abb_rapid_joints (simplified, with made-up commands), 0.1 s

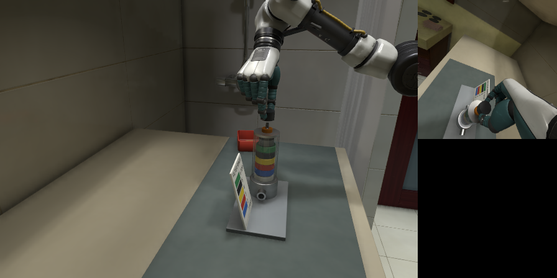R joints 52 21 69 52 -106 -47, 579 -296 221, -10 6 -99, 55 84 0, 15, tips 15 26 124, 15 66 125, 6 45 63, -10 43 56, -22 42 51. Torso joints 448. Base. Camera 718 346 410, -2 -93 -37, -100 2 -1
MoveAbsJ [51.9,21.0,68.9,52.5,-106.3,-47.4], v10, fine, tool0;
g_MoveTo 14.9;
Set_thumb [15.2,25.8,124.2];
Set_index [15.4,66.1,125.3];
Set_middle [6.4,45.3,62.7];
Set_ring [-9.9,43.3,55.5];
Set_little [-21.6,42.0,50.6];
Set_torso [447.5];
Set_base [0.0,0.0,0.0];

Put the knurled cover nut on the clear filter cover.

MoveAbsJ [51.8,21.1,69.4,52.6,-106.5,-47.1], v20, fine, tool0;
g_MoveTo 0.4;
Set_thumb [15.4,37.5,121.2];
Set_index [17.0,54.2,122.2];
Set_middle [6.4,44.6,62.7];
Set_ring [-10.0,43.6,55.3];
Set_little [-20.9,41.2,51.2];
